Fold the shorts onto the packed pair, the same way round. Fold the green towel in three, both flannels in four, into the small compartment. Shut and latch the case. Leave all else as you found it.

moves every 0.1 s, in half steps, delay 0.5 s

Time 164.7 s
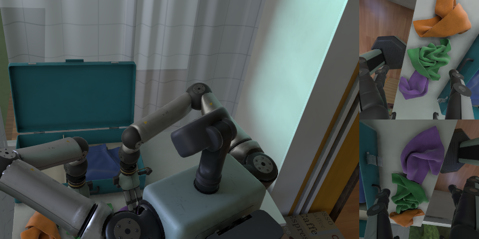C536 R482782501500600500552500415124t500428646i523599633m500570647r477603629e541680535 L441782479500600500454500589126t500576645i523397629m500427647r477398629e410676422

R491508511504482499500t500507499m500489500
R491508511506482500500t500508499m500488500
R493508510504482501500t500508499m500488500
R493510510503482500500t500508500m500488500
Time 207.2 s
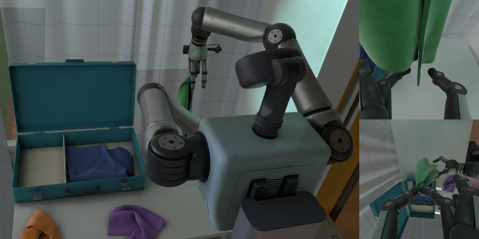C536 R536685587499599515526514405001t500489644i523577645m500508645r477582644e591612520 L540773571483561577598500521033t500527644i523398629m500476646r477401632e499671511

Lt500495499i500498498m500506499r500496496
Lt500490497i500501500m500512496r500499499
Lt500499501i500496497m500498502r500496497
Lt500498500i500497497m500502500r500496497
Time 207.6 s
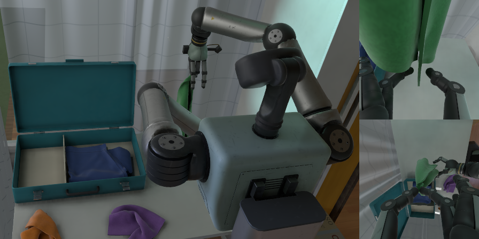C536 R536685587499599515526514405001t500489644i523577645m500508645r477582644e591612520 L540773571483561577598500521026t500524644i523400631m500480646r477402633e499671511

Lt500504502i500494495m500493503r500495495
Lt500502501m500499501
Lt500495498i500498498m500508497r500501500
Lt500500501i500498498m500499501r500498499
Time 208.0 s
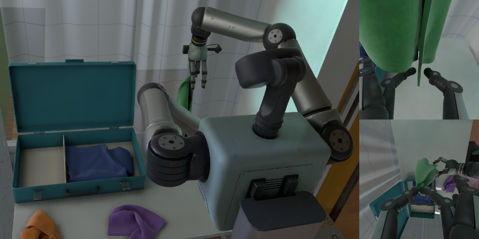C536 R536685587499599515526514405001t500489644i523577645m500508645r477582644e591612520 L540773571483561577598500521012t500518643i523402633m500488644r477402633e499671511

Lt500497501m500501501
Li500498498m500500502
Lt500497501
Lt500495500m500504500
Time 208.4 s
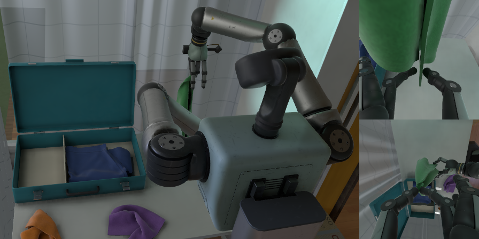C536 R536685587499599515526514405001t500489644i523577645m500508645r477582644e591612520 L540773571483561577598500521012t500517644i523400631m500487645r477399630e499671511

Lt500495500m500504500
Lt500495500m500504500
Lt500494500m500505500
Lt500493499m500506500
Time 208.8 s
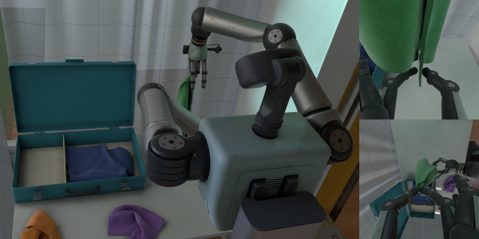C536 R536685587499599515526514405001t500489644i523577645m500508645r477582644e591612520 L540773571483561577598500521007t500515645i523398630m500490646r477397629e499671511

Lt500496498m500504498
Lt500484493i500503503m500521490r500503503
Lt500474486i500506505m500535478r500506505
Lt500468481m500542469r500506505
Lt500469481i500506505r500506505
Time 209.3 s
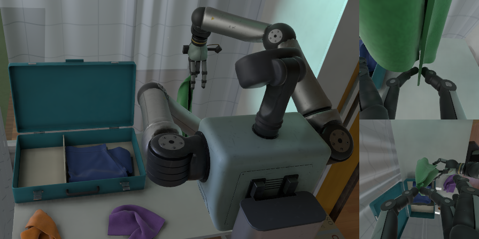C536 R536685587499599515526514405001t500489644i523577645m500508645r477582644e591612520 L540773571483561577598500521003t500512646i523397629m500492648r477397629e499671511

Li500506505r500506505
Li500507505r500506505
Li500507505r500507505
Li500505504
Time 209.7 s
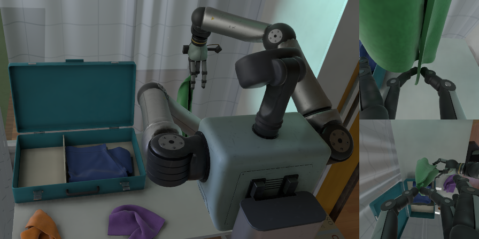C536 R536685587499599515526514405001t500489644i523577645m500508645r477582644e591612520 L540773571483561577598500521001t500511646i523401632m500492647r477401632e499671511

Li500506504
Li500503502r500502501
Li500501500r500503501
Lr500503502
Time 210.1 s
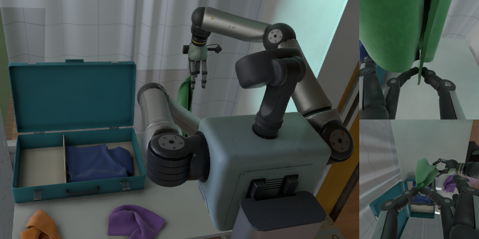C536 R536685587499599515526514405001t500489644i523577645m500508645r477582644e591612520 L540773571483561577598500521000t500511646i523408638m500493647r477407637e499671511

Li500496497r500504502
Lr500505503
Lr500503501
Lr500502501
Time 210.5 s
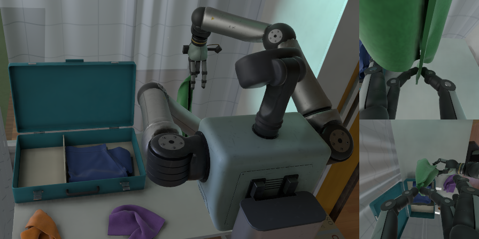C536 R536685587499599515526514405001t500489644i523577645m500508645r477582644e591612520 L540773571483561577598500521000t500511646i523415643m500493647r477412640e499671511

Lr500502501
Lr500503501
hold
hold
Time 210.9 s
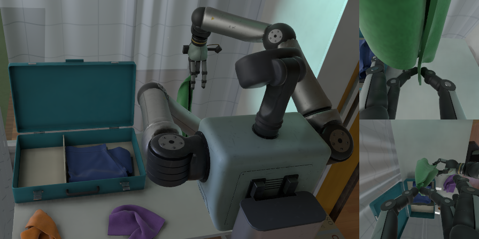C536 R536685587499599515526514405001t500489644i523577645m500508645r477582644e591612520 L540773571483561577598500521000t500511646i523417643m500492647r477417643e499671511

Lr500502501
hold
hold
hold
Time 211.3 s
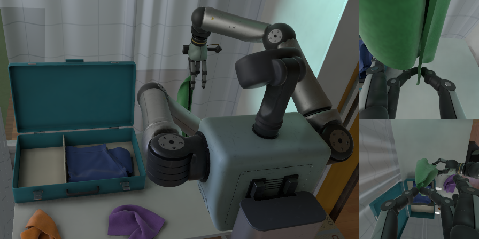C536 R536685587499599515526514405001t500489644i523577645m500508645r477582644e591612520 L540773571483561577598500521000t500511646i523417643m500492647r477420644e499671511

hold
hold
hold
hold
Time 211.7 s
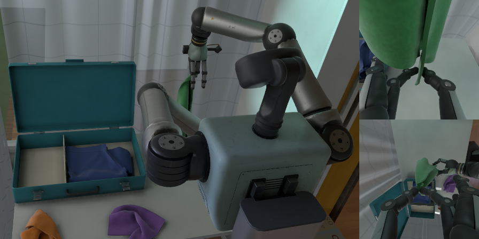C536 R536685587499599515526514405001t500489644i523577645m500508645r477582644e591612520 L540773571483561577598500521000t500511646i523417643m500492647r477422645e499671511

hold
hold
hold
hold
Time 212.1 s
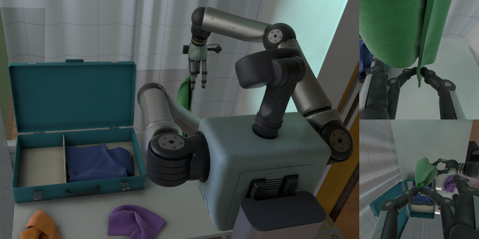C536 R536685587499599515526514405001t500489644i523577645m500508645r477582644e591612520 L540773571483561577598500521000t500511646i523417643m500492647r477422645e499671511

hold
hold
hold
hold
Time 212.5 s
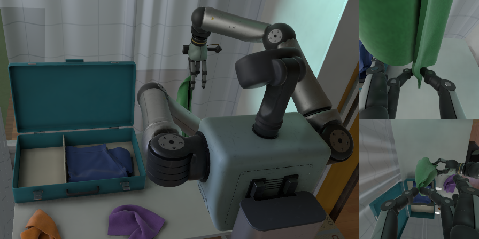C536 R536685587499599515526514405001t500489644i523577645m500508645r477582644e591612520 L540773571483561577598500521000t500511646i523417643m500492647r477422645e499671511

hold
hold
hold
hold
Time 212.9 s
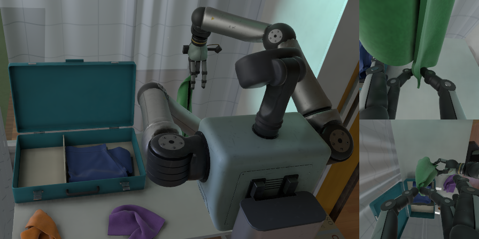C536 R536685587499599515526514405001t500489644i523577645m500508645r477582644e591612520 L540773571483561577598500521000t500510646i523417643m500492647r477422645e499671511

hold
hold
hold
hold
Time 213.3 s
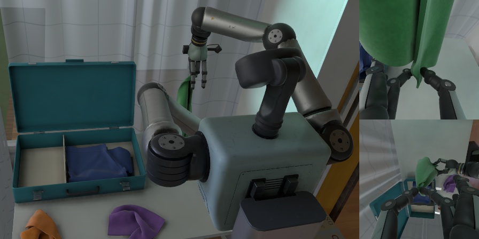C536 R536685587499599515526514405001t500489644i523577645m500508645r477582644e591612520 L540773571483561577598500521000t500510646i523417643m500492647r477422645e499671511

hold
hold
hold
hold
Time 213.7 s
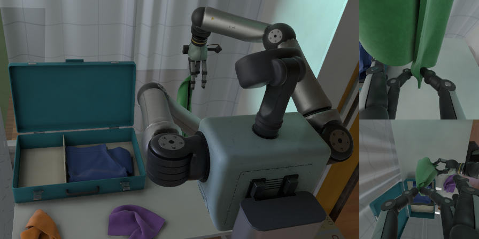C536 R536685587499599515526514405001t500489644i523577645m500508645r477582644e591612520 L540773571483561577598500521000t500510646i523417643m500492647r477422645e499671511

hold
hold
hold
hold
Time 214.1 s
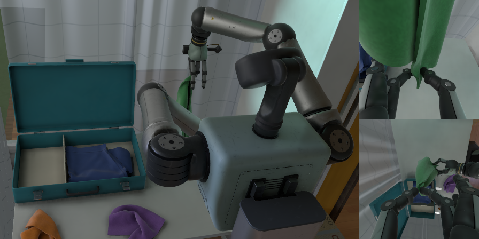C536 R536685587499599515526514405001t500489644i523577645m500508645r477582644e591612520 L540773571483561577598500521000t500510646i523417643m500492647r477422645e499671511

hold
hold
hold
R504498497500502500500 L503496495498500499500
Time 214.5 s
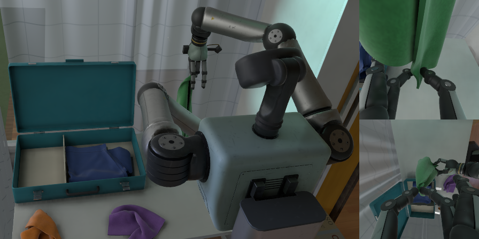C536 R536685587499599515526514405001t500489644i523577645m500508645r477582644e591612520 L540773571483561577598500521000t500510646i523417643m500492647r477422645e499671511

R504498495500504500500 L503496493
R504500495499508502500 L505496489498500499500
R507500495499510502500 L507496486496500498500
R509498495501510503500 L508492484496500498500
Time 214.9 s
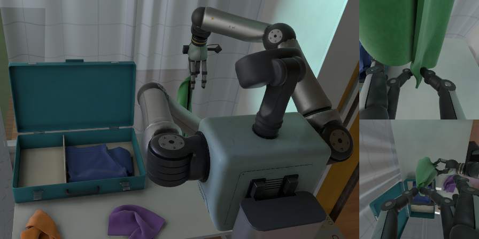C536 R536685587499599515526514405001t500489644i523577645m500508645r477582644e591612520 L540773571483561577598500521000t500510646i523417643m500492647r477422645e499671511

R509498495501512503500 L509490482496500498500
R509498495501516503500 L512490479494500499500
R512500494501518503500 L514490476492502498500
R512498494500520504500 L516488472493502497500
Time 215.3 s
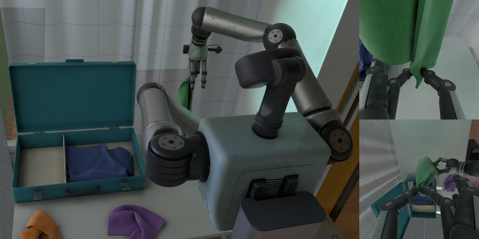C536 R536685587499599514522514404001t500489644i523577645m500508645r477582644e591612520 L541772570484563576598499521000t500510646i523417643m500492647r477422645e498671511

R512498494500522504500 L516486470491500496500
R514498494500524504500 L520484467491500496500
R517498493499526506500 L521482466490502497500
R516498494499528506500 L524480465488502497500
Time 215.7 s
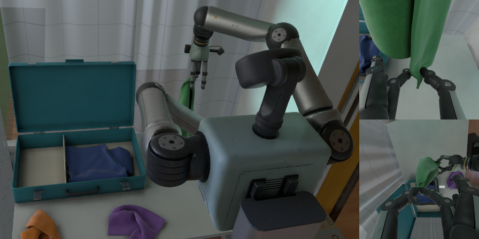C536 R538685587499599515512515402001t500490644i523577645m500508645r477582644e594611521 L543771566485566574598499521000t500510646i523417643m500492647r477422645e497670511

R518500495500528504500 L524480465489500495500
R516498494502526505500 L521480466491500496500
R517498493502526505500 L522480464489502495500
R517498493499528506500 L524478465489502495500
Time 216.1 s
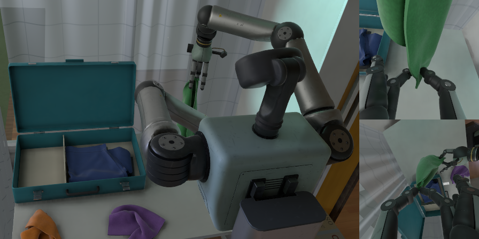C536 R540685586498599515495515401001t500490644i523577645m500508645r477582644e598611522 L547768560488571569598497520000t500510646i523417643m500492647r477422645e496669511

R514498494499528506500e514500502 L524476465488500497500
R514498494502526505500e512494497 L524478465488500497500
R516498494503528504500e513496500 L524478465489502495500e510472503
R516498494501528503500 L524476465490502493500e511458505
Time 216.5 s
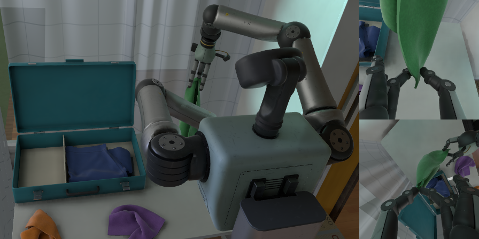C536 R544685586496599516474515405000t500490644i523577645m500508645r477582644e603611525 L551764552491577564598496519000t500510646i523417643m500492647r477422645e496667511

R514498494500526504500 L524474465488500492500e506462501
R516500494501528503500m500484493 L524472463488500492500e506466501
R516498494503528504500e509496500 L525472466487502494500e507458499
R515498492503528504500e507492495 L525472466487502494500e504466497
